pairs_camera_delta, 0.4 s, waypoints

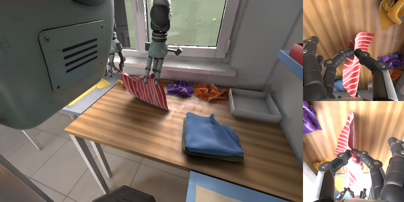R 26 -124 632, -3 79 61, -34 57 -75, 0, tips 0 -11 146, 23 77 145, 0 5 148, -23 89 140. L -176 -176 747, 14 84 53, 60 -49 63, 0, tips 0 11 145, 23 -78 145, 0 -5 147, -23 -77 145. Base. Camera 482, -5 -81 -58

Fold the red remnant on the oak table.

R: position x=-25 y=-20 z=-36 rotation rx=+0.0 ry=-0.3 rz=+0.2 grip=+1 thumb thumb_x=+0 thumb_y=+32 thumb_z=-20 index index_x=+0 index_y=+1 index_z=+0 middle middle_x=+0 middle_y=-45 middle_z=-38 ring ring_x=+0 ring_y=+1 ring_z=-1 | L: position x=-41 y=-17 z=-55 rotation rx=-0.5 ry=-6.2 rz=-4.2 thumb thumb_x=+0 thumb_y=-32 thumb_z=-20 index index_x=+0 index_y=+0 index_z=+0 middle middle_x=+0 middle_y=+44 middle_z=-34 ring ring_x=+0 ring_y=+0 ring_z=-1 | base forward=+0 left=+0 turn_left=+0.0
